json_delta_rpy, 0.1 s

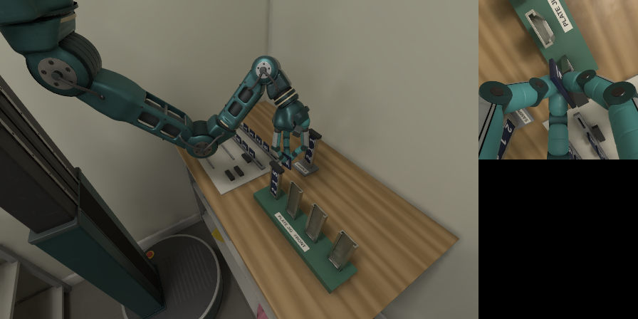R 511 -213 1100, -9 -18 -98, -55 83 -10, 3, tips 0 -8 150, 11 6 153, -7 4 151. Base. Camera 191 -587 1551, 29 66 -69, 89 -45 -5

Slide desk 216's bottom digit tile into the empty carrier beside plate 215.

{"arm": {"position": {"x": -0.3, "y": -8.5, "z": -1.9}, "grip": 0.00}}
